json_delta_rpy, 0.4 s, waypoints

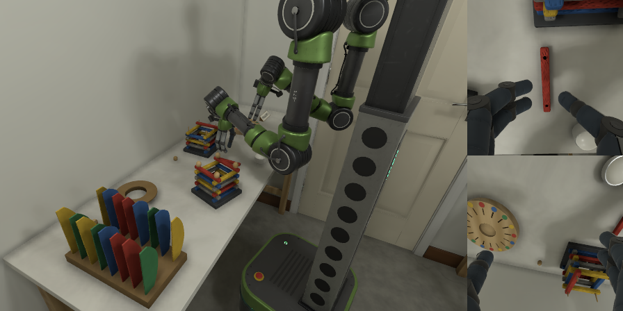R 410 -96 973, 30 0 -95, -45 88 -14, 125, tips 0 -72 145, 12 71 146, -12 70 146. L 409 104 857, -1 -1 -100, 11 -99 1, 30, tips 0 24 146, 12 -23 147, -12 -23 147. Base. Camera -204 877 1381, 52 -70 -50, -78 -62 5

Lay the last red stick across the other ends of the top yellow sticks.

{"right": {"position": {"x": 0.2, "y": 0.1, "z": -0.1}, "thumb": {"thumb_x": 0.0, "thumb_y": -0.4, "thumb_z": 0.1}, "index": {"index_x": 0.0, "index_y": -0.4, "index_z": -0.3}, "middle": {"middle_x": 0.0, "middle_y": 0.1, "middle_z": -0.1}}, "left": {"position": {"x": -7.0, "y": -3.7, "z": -53.1}, "rotation": {"roll": 0.4, "pitch": -0.8, "yaw": 7.9}, "thumb": {"thumb_x": 0.0, "thumb_y": 0.1, "thumb_z": 0.1}, "index": {"index_x": 0.0, "index_y": 0.2, "index_z": -0.3}, "middle": {"middle_x": 0.0, "middle_y": 0.4, "middle_z": -0.4}}}
